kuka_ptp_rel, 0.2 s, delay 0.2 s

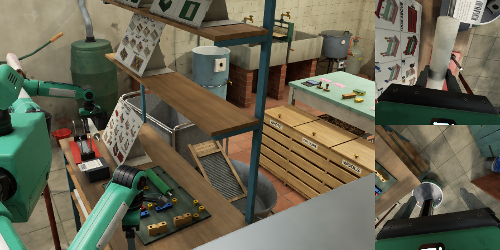R joints 70 53 -52 116 -91 115 -121, 505 -278 1186, 0 0 -100, 0 -100 0, 110. L joints 77 127 -92 108 95 -76 -87, 182 719 1063, 0 -2 -100, -92 -40 1, 39. Torso joints 752. Base. Camera 621 -1097 1957, 5 90 -44, 100 -5 0

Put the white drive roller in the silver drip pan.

L: PTP_REL {A1 0.30, A2 0.83, A3 -1.03, A4 -5.95, A5 1.36, A6 0.03, A7 -7.27}
L: GRIP(29.4)
